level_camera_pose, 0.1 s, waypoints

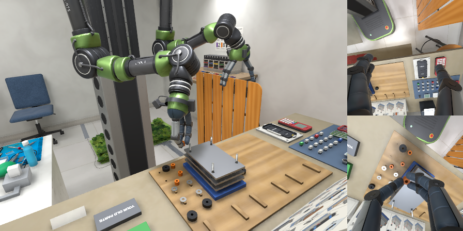R 5 299 536, 2 100 2, 39 -2 92, 5, tips 0 -11 144, 12 10 146, -12 11 146. L 272 208 889, 0 100 0, 97 0 26, 126, tips 0 75 145, 12 -74 147, -12 -74 147. Base. Camera 429, -2 37 93, 100 7 0
R501575384502600502539498592005t500500500i500500500m500500500 L568552472500600500597500526126t500500500i500500500m500500500 B500500500

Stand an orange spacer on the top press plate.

R508573388502600503550497587000t500503499i500497499m500497499 L568552472500600500596500526126
